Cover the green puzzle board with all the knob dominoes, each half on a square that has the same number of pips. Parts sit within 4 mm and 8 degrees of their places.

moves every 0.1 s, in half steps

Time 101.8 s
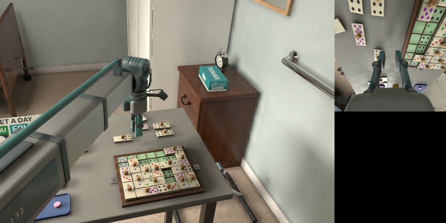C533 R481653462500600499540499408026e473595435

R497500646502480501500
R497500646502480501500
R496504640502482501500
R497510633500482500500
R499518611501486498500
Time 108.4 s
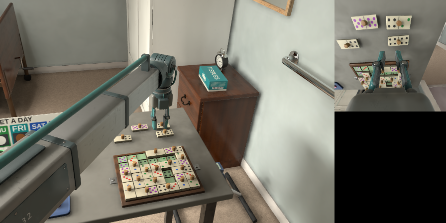C533 R501655472500600500598500522026e492597449

R511528603
R508524567
R504516534
hold
R500502503
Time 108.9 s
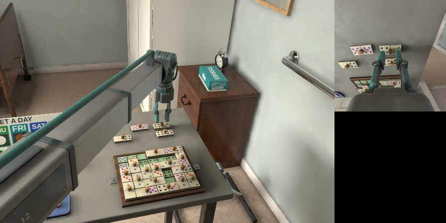C533 R502659487500600500598500520026e494601464

hold
hold
R500516500
R500530500
R500532500
R500520500500502500481
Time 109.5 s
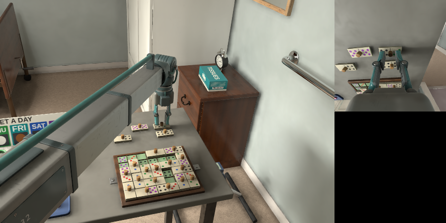C533 R502663487500600500598500520026e494604464

hold
R500502500
hold
hold
hold
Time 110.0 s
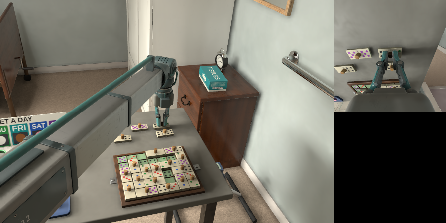C533 R502664487500600500598500519011e494605464

R500496500
R500468500
R501438498500502500500
R502426491500516500500
R503436480500534500500
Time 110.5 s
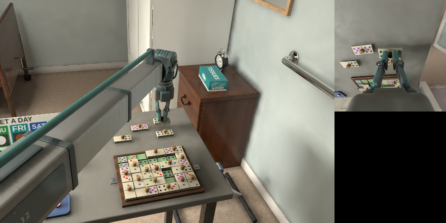C533 R502656487500600500599500517011e494598463

R505460465500562500500
R504480453500586500500
R506494441500606500500
R505500435500618500500
R508500432500624500500
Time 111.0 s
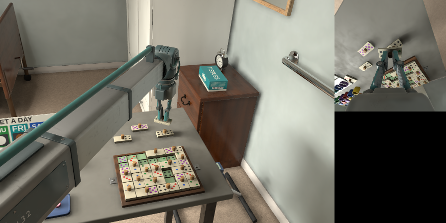C533 R503651477500600500590500456011e494593453

R506500431500626500500
R506500431499626502500
R506500431499626502500
R508500432499626502500
R508500432498626499500
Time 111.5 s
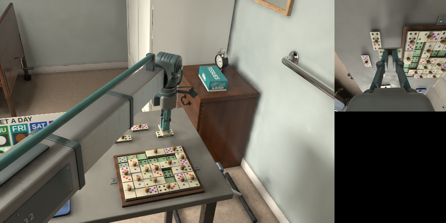C533 R505651462499600500518500402011e495593439

R508500432498626499500
R506500431498626499500
R506500431500626500500
R508500432500624500500
R506504438500616500500
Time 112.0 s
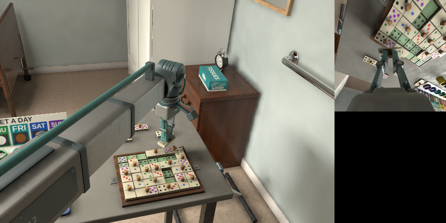C533 R506651447500600500432500426011e496593425

R505510445500604500500
R504520460500578500500
R502528471500554500500
R501528486500528500500
R501524493
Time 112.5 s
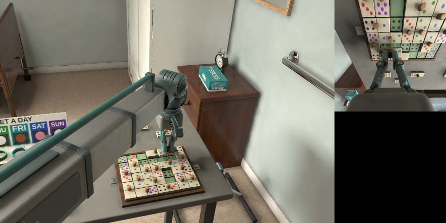C533 R507655439500600500404500473011e496597416

R501516498500504500500
R500508500
hold
hold
R500510500
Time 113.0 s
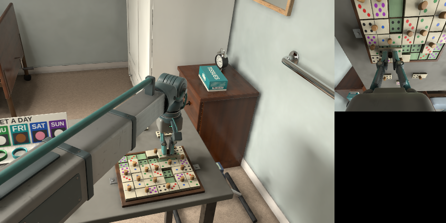C533 R507657439500600500403500475011e496598416

R500520500
R500524500
R499520502
R499514502
R500508500500500500515
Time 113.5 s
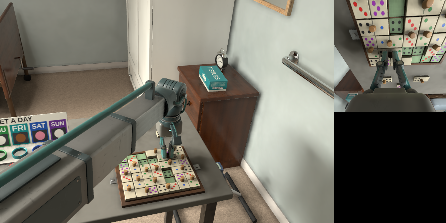C533 R507661439500600500403500475011e496602416

R500504500
hold
hold
hold
hold
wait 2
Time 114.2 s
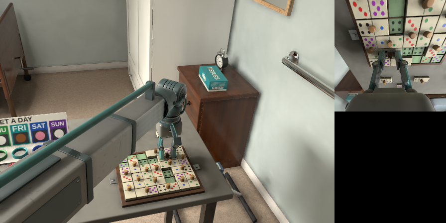C533 R507662439500600500403500475026e496602417

R500478500
R501460506
R500452523
R498460544
R497476582
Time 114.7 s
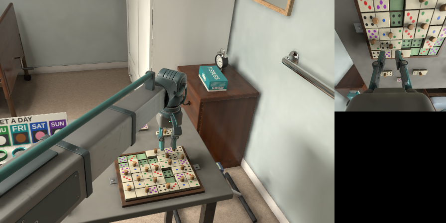C533 R507654443500600500403500475026e496597419

R495490613
R494500636500498500500
R494508640
R493518622
R494526595
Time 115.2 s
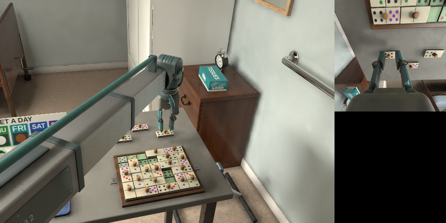C533 R506655470500600500403500474026e496597445

R495528557
R499524530
R500516510
hold
hold
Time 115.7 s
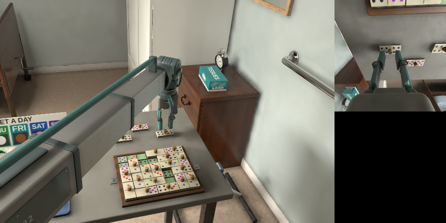C533 R505659476500600500403500474026e496601453

hold
R500516500
R500530500
R500532500
R500520500500500500481
hold
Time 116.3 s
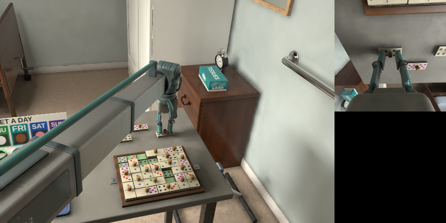C533 R505664476500600500403500474026e496604453

hold
hold
hold
hold
R501496498
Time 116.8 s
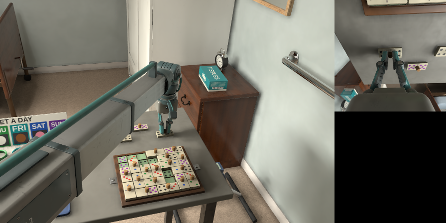C533 R505664476500600500403500474011e496605453

R501468498
R499438494
R493426479
R487436459
R476460427
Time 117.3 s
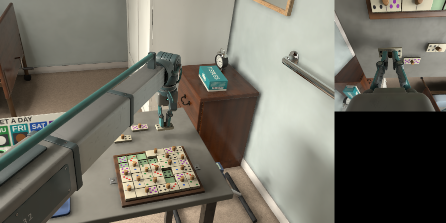C533 R504654473500600500403500474011e495596449

R465480399
R458494372
R454500362
R457504367
R461510382
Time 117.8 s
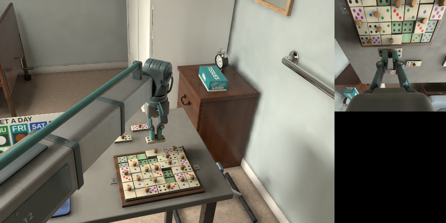C533 R496651447500600501403500474011e486593424

R471520411498502499500
R479528440
R489528469
R494524488
R500516497
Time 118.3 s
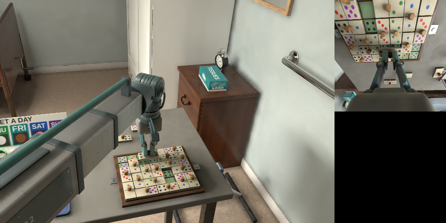C533 R492656435500600500403500475011e482597412

R500508500
hold
hold
R500510500
R500518500
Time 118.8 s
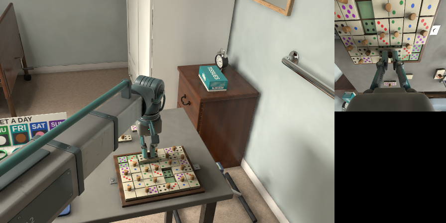C533 R492658434500600500403500475011e482599412

R499524502
R499520502
R500514500
R500508500502500501515
hold
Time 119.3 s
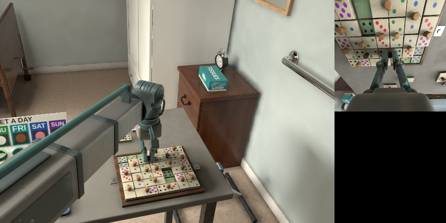C533 R492661435500600500403500475011e482602412

R500502500
hold
hold
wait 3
R499478504
R497460510
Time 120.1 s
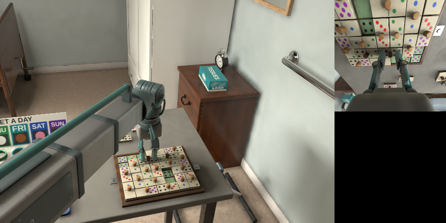C533 R492661435500600500403500475026e482602412

R492452532
R488460560
R481476598
R473490627
R466502649500498500500
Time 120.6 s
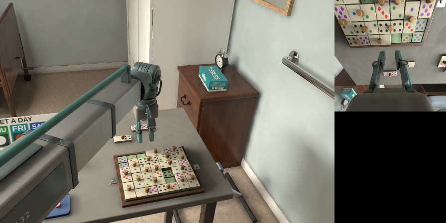C533 R488653452500600500403500475026e480595426

R465508656
R467518648
R473526631
R479528598500500500500
R485524567
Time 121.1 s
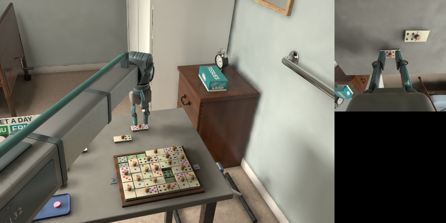C533 R482658480500600500403500474026e475599455

R491516534
hold
R500502503
hold
hold
R500516500
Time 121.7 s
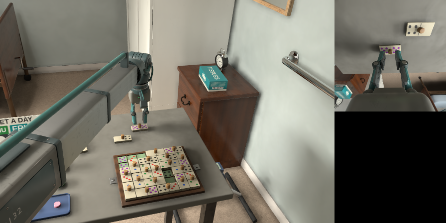C533 R481659483500600500403500474026e475601459

R500532500
R500532500
R502520501500500500481
hold
hold
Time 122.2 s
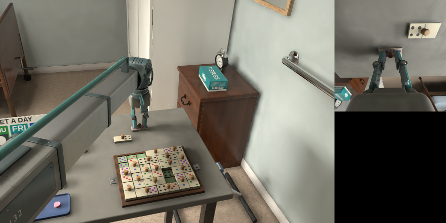C533 R481664483500600500403500474024e475605459

hold
hold
hold
R498496499
R498468499
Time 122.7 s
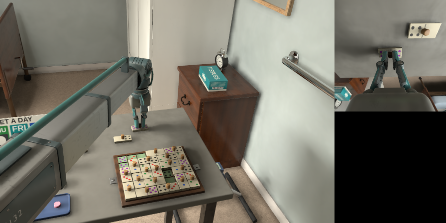C533 R481664483500600500403500474011e475605459

R499438494500496500500
R498426480500482500500
R492436458500464500500
R486460428500436500500
R478480399500410500500
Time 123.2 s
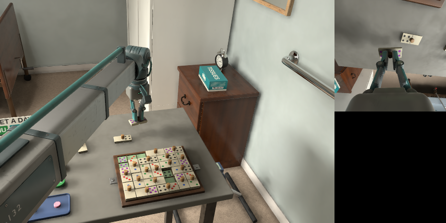C533 R480651475500600500413500451011e473594453

R474494375500388500500
R472500361500376500500
R472504358500372500500
R472510358498372499500
R474520375497386500500
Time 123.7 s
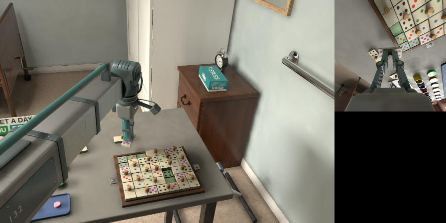C533 R474652446500600501485501401011e467594425

R479528394497404500500
R486528428499432502500
R491524457500458500500
R495516481500480500500
hold
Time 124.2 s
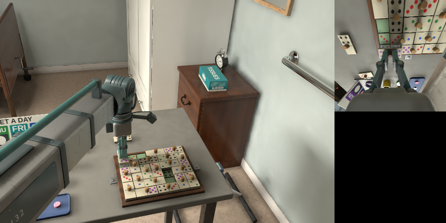C533 R471657433500600500524500403011e464598410

R501502498
hold
hold
hold
R500510500
R500518500
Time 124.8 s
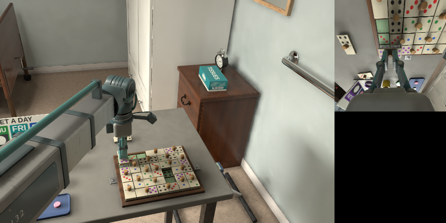C533 R471657433500600500525500403011e464599409

R500524500
R499520502
R500514500
R500508500500500500515
R500504500
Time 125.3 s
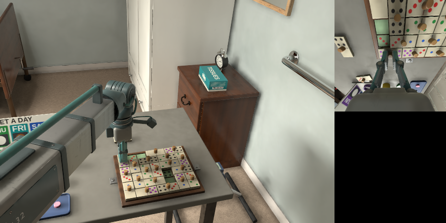C533 R471661433500600500525500403011e464602410

hold
hold
hold
hold
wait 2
R500472500
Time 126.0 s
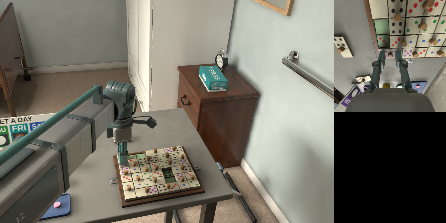C533 R471661433500600500525500403026e464602410

R497444500
R488434506500498500500
R472446513500496500500
R441470530500494500500
R412486547500490500500
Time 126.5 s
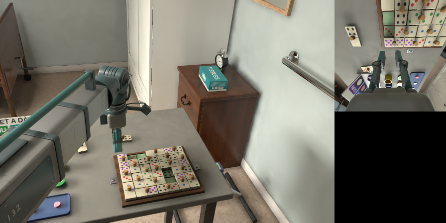C533 R467651435500600500527500404026e460593411

R383502561500488500500
R366514570500486500500
R367528568500486500500
R379540562500486500500
R409542548
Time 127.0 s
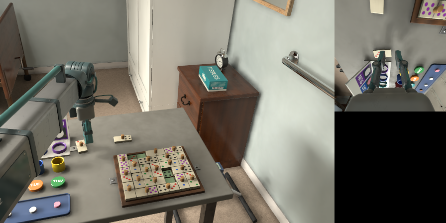C533 R441654449501600500536499407026e438596425

R438536533502494501500
R468522515
hold
hold
hold
hold
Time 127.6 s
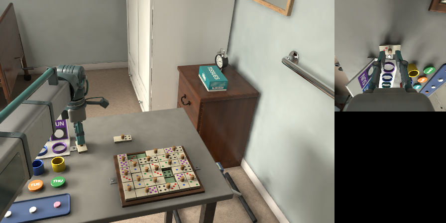C533 R433659453500600500539500408026e431600428

R502518501
R502532501
R502532501
R500520500500500500481
R500508500
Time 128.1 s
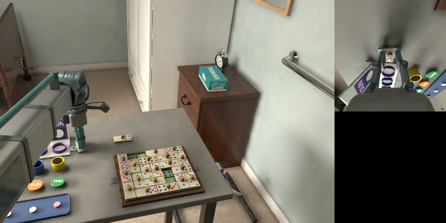C533 R433664453500600500539500408026e432604428

hold
hold
hold
hold
R500494500
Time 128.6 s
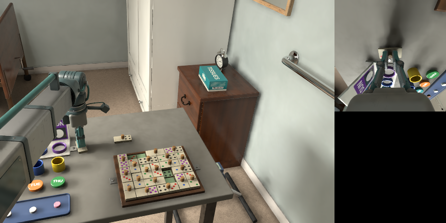C533 R433664453500600500539500408011e432604428

R500468500
R504438498500496500500
R518428494500484500500
R539438490500468500500
R568460482499444502500
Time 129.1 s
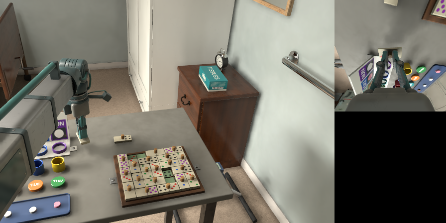C533 R437653452500600501549500413011e434595427

R593480476500422500500
R613492470500404500500
R627498465498394499500
R633500465498390499500
R633502465500390497500
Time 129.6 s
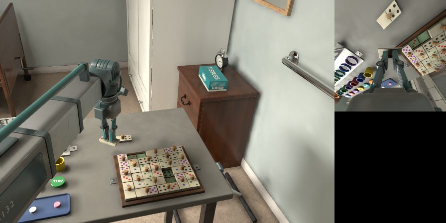C533 R462651446499600500594501467011e454593422

R623506467501396498500
R608510470501406498500
R581520478500428500500
R555528485498452499500
R529530492498474499500
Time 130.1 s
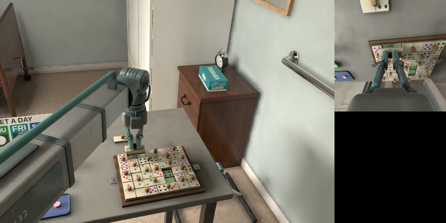C533 R481655440499600500597501522011e472596417

R512524497
R503516500
hold
hold
hold
R500508500
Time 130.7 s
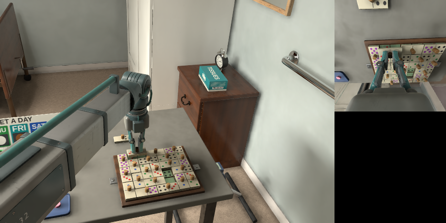C533 R482657440500600500597500525011e474599417

R500518500
R500524500
R500522500
R500514500
R500508500500500500515
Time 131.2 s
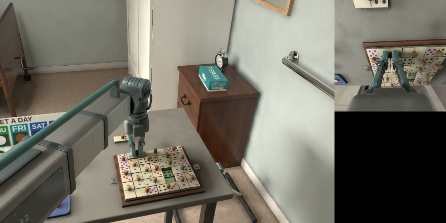C533 R482661440500600500597500525011e474602417

hold
hold
hold
hold
hold
R499478502
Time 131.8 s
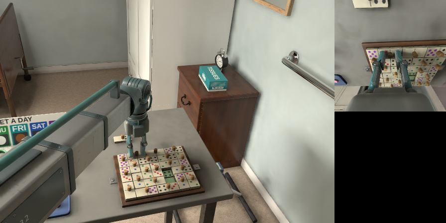C533 R482662440500600500597500525026e474602417

R494460508
R485452526
R472462549500502500500
R455480579
R442498599
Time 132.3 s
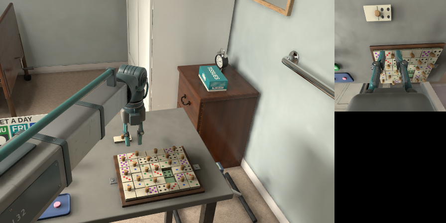C533 R478654447500600500597500524026e470596424

R439514602500502500500
R446526590
R462528564
R476524540
R489514520
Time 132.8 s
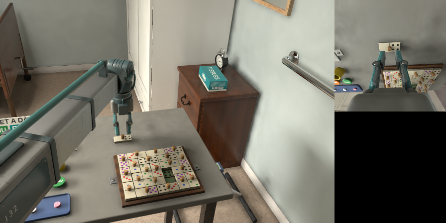C533 R468658465500600499597500524026e462600441

R495506506502500501500
R499502502
hold
hold
R500516500
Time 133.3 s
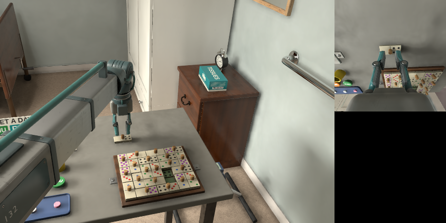C533 R467659466500600500597500524026e462600441

R500532500
R500532500
R500520500500500500481
R500508500
hold
